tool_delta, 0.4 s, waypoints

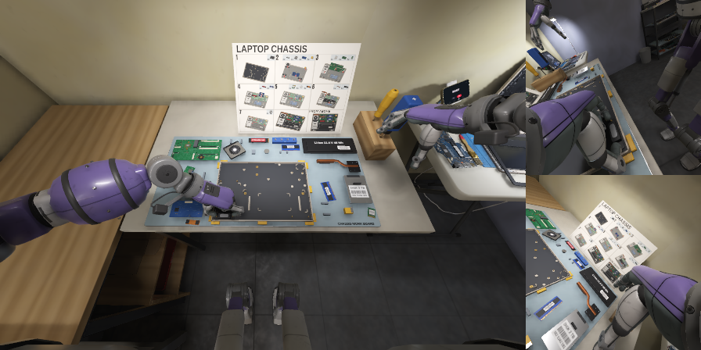R 334 339 279, 0 100 0, -33 0 94, 96, tips 15 -12 123, 21 106 124, 4 106 125, -13 107 122. L -117 531 161, 2 98 -17, -100 2 0, 29, tips 16 -16 107, 16 -77 108, 6 -44 73, -10 -40 65. Base. Head 0 60. Camera 544, 0 87 50, 100 0 0

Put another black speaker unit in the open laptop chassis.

R500500500t500500500i500500500m500500500r500500500 L477523471503498480501t500501501i500500500m500500500r500500501 B500500500 E495497
